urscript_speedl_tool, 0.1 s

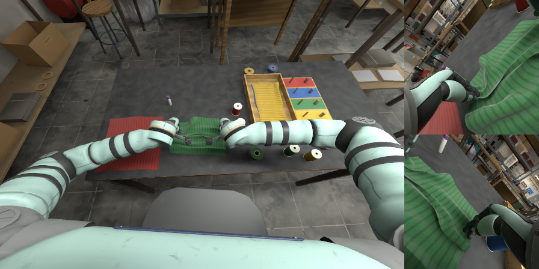R 82 572 294, 0 100 0, -1 0 100, 0, tips 11 50 100, 18 38 104, 4 33 102. L -114 568 295, 0 100 1, 1 1 -100, 0, tips 10 -41 104, 18 -40 105, 3 -46 108. Base. Camera 583, -1 90 44, 100 1 0

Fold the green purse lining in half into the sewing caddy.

speedl(in_tool([0.000, 0.000, 0.000, 0.00, 0.00, 0.00]), a=5) # right
rq_move(255) # right
set_thumb([0.000, 0.000, 0.000]) # right
set_index([0.000, 0.000, 0.000]) # right
set_middle([0.000, 0.000, 0.000]) # right
speedl(in_tool([0.000, 0.000, 0.000, 0.00, 0.00, 0.00]), a=5) # left
rq_move(255) # left
set_thumb([0.030, -0.128, -0.079]) # left
set_index([-0.010, 0.081, -0.050]) # left
set_middle([-0.003, 0.054, -0.026]) # left
set_base([0.000, 0.000, 0.00])
